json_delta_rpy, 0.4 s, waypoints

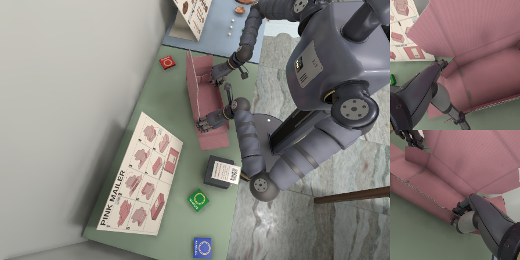R 385 -165 54, 0 0 -100, 99 10 0, 0, tips 16 41 122, 21 53 124, 4 55 124, -12 56 122, -27 55 109. L 421 35 60, -12 -30 -95, -96 -22 19, 96, tips 15 36 106, 21 -130 106, 3 -131 108, -13 -131 104, -30 -123 86. Base. Camera 546 470 973, -3 -38 -92, -100 6 1

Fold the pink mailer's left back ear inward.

{"right": {"position": {"x": 0.2, "y": 0.0, "z": -2.0}, "rotation": {"roll": 0.0, "pitch": 0.1, "yaw": -0.1}, "thumb": {"thumb_x": 2.8, "thumb_y": 20.9, "thumb_z": -9.2}, "index": {"index_x": -1.6, "index_y": -15.2, "index_z": -7.3}, "middle": {"middle_x": 0.1, "middle_y": -4.2, "middle_z": -1.9}, "ring": {"ring_x": 0.2, "ring_y": -1.1, "ring_z": -0.3}, "little": {"little_x": 0.0, "little_y": -0.8, "little_z": -0.2}}, "left": {"position": {"x": -2.1, "y": -3.7, "z": -8.6}, "rotation": {"roll": 1.4, "pitch": -5.6, "yaw": 3.6}, "thumb": {"thumb_x": 0.3, "thumb_y": 0.5, "thumb_z": 0.0}, "index": {"index_x": 1.7, "index_y": 2.8, "index_z": 1.9}, "middle": {"middle_x": 0.1, "middle_y": 0.0, "middle_z": 0.0}, "ring": {"ring_x": 0.0, "ring_y": 0.7, "ring_z": 0.7}, "little": {"little_x": -0.4, "little_y": -1.1, "little_z": -1.8}}}
